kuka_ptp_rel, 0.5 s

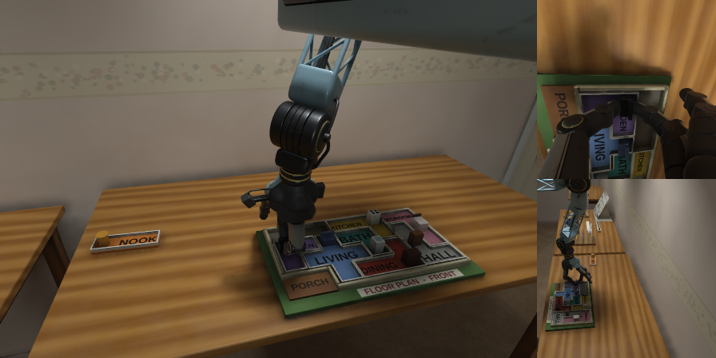R joints 14 78 25 122 40 -37 -45, 508 98 51, 17 0 -99, 99 -2 17, 13, tips 0 -21 175, 30 95 176, 0 16 177, -30 94 177. Torso joints 790. Camera -4 286 491, 85 -24 -47, -27 -96 1

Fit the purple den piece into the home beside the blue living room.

PTP_REL {A1 -0.02, A2 0.17, A3 -0.06, A4 -0.17, A5 -0.09, A6 0.02, A7 0.02}
GRIP(17.8)
SET_thumb({thumb_x 0.0, thumb_y -24.5, thumb_z 10.3})
SET_middle({middle_x 0.0, middle_y 35.7, middle_z 17.0})
